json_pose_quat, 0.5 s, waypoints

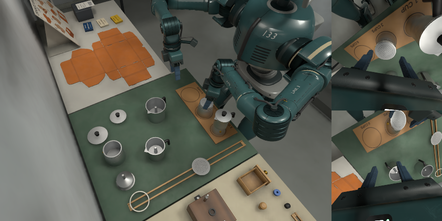R 381 -120 994, -3 19 -98, 23 96 18, 54. L 287 9 894, 10 -11 -99, 71 71 -1, 75. Base. Camera 750 447 1674, -28 -50 -82, -87 49 0
{"right": {"position": [0.381, -0.120, 0.994], "rotation": [0.026, -0.116, -0.989, -0.092], "gripper": 0.054}, "left": {"position": [0.287, 0.009, 0.894], "rotation": [0.066, 0.382, 0.921, -0.032], "gripper": 0.075}, "base": [0.000, 0.000, 0.000]}

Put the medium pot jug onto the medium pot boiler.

{"right": {"position": [0.338, -0.092, 0.924], "rotation": [0.170, -0.373, -0.865, -0.289], "gripper": 0.098}, "left": {"position": [0.408, 0.037, 0.918], "rotation": [0.044, 0.239, 0.970, -0.015], "gripper": 0.096}}
